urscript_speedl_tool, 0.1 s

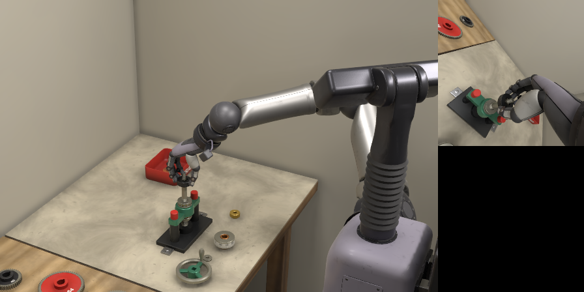R -72 843 1373, 0 100 0, -89 0 46, 27, tips 14 20 104, 18 59 105, 3 60 105, -10 53 102. Base. Camera 1848, 1 48 88, 100 -1 0

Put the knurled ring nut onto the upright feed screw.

speedl(in_tool([-0.001, 0.001, 0.083, 0.00, 0.00, 0.00]), a=5)
rq_move(215)
set_thumb([-0.016, -0.051, 0.021])
set_index([-0.004, 0.030, 0.009])
set_middle([0.000, 0.000, 0.000])
set_ring([0.000, 0.000, 0.000])
set_base([0.000, 0.000, 0.00])
